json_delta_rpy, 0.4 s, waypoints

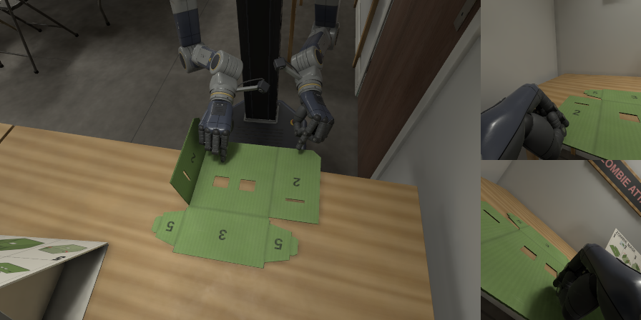R 545 -19 23, 54 -3 -84, 84 5 54, 0, tips 21 44 80, 17 47 124, 6 43 74, -10 40 66, -22 39 60. L 496 173 35, 70 -27 -66, -67 -59 -46, 0, tips 21 -44 80, 18 -46 124, 6 -44 75, -10 -40 66, -22 -39 60. Base. Camera 921 129 601, -54 -15 -83, -16 99 -7

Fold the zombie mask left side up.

{"right": {"position": {"x": -0.4, "y": 0.7, "z": -13.2}, "rotation": {"roll": 0.0, "pitch": 0.1, "yaw": 0.5}, "thumb": {"thumb_x": 0.0, "thumb_y": 0.1, "thumb_z": -0.2}, "index": {"index_x": -0.4, "index_y": 1.2, "index_z": 0.7}, "middle": {"middle_x": -0.2, "middle_y": -0.4, "middle_z": 0.4}, "ring": {"ring_x": -0.1, "ring_y": 0.0, "ring_z": -0.4}, "little": {"little_x": 0.0, "little_y": 0.0, "little_z": -0.1}}, "left": {"position": {"x": -12.8, "y": 5.7, "z": -3.8}, "rotation": {"roll": -6.2, "pitch": 0.7, "yaw": 7.0}, "thumb": {"thumb_x": 0.0, "thumb_y": -0.1, "thumb_z": 0.0}, "index": {"index_x": -0.3, "index_y": -1.3, "index_z": 1.0}, "middle": {"middle_x": 0.0, "middle_y": 0.0, "middle_z": -0.1}, "ring": {"ring_x": 0.0, "ring_y": 0.0, "ring_z": -0.1}, "little": {"little_x": 0.1, "little_y": 0.0, "little_z": -0.1}}, "base": {"forward": -0.1, "left": 0.1, "turn_left": 0.0}}
